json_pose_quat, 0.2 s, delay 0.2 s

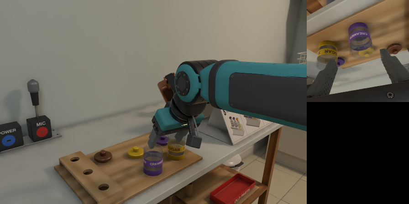R 401 -185 957, 49 -27 -83, 47 88 -1, 74. Camera 114 316 1249, 52 -79 -31, -83 -56 2
{"arm": {"position": [0.401, -0.185, 0.957], "rotation": [0.280, 0.231, 0.929, -0.073], "gripper": 0.074}}

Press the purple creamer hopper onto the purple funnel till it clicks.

{"arm": {"position": [0.401, -0.177, 0.952], "rotation": [0.278, 0.229, 0.930, -0.066]}}
